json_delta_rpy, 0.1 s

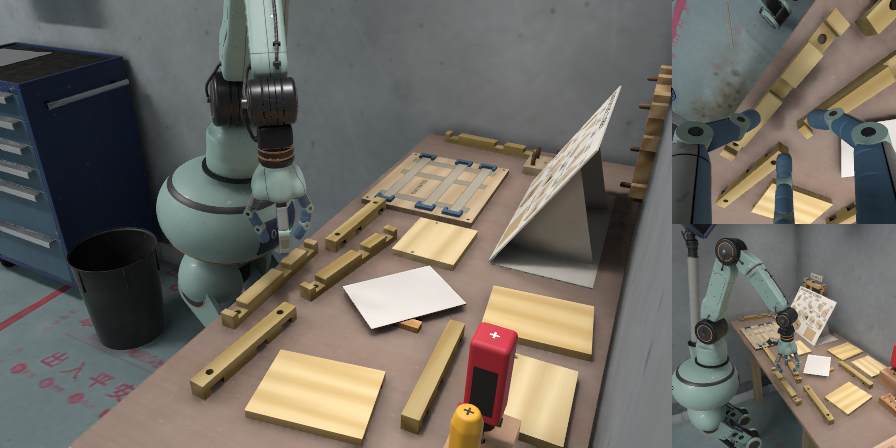R 243 -252 103, -1 0 -100, 99 16 0, 54, tips 0 -35 147, 30 18 146, -30 18 146. Base. Camera 769 -968 620, -44 76 -48, 87 49 -2

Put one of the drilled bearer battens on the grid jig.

{"arm": {"position": {"x": -2.5, "y": -6.1, "z": -8.3}, "rotation": {"roll": -0.1, "pitch": 0.1, "yaw": -3.0}}}
